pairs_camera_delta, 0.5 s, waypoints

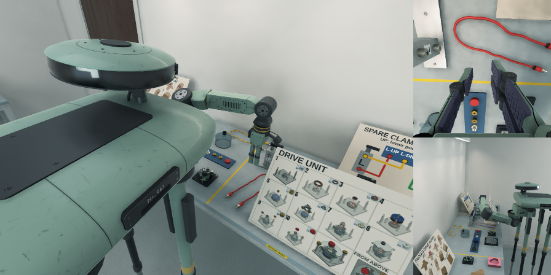R 217 92 891, -2 84 55, -58 44 -69, 30. Base. Camera 681, 2 -84 -55

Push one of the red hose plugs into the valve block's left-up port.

position x=+0 y=+0 z=+0 | base forward=-12 left=+70 turn_left=-0.1
